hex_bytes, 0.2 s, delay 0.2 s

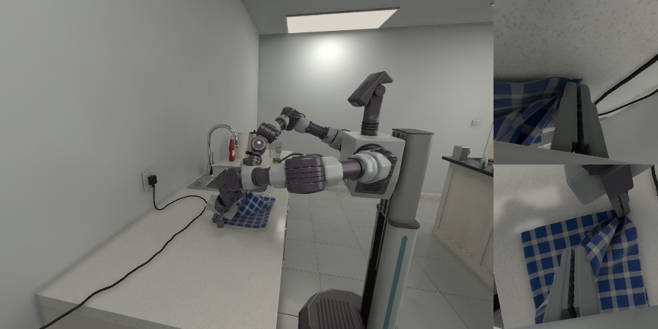R -1 367 871, -25 85 -47, -96 -15 23, 2. L -131 469 839, -33 79 52, -91 -42 6, 2. Camera 1387, 0 26 97, 100 -1 0

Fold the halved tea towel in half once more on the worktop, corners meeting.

81E71972683080880DFF365882C6EC87E8327E2FFF
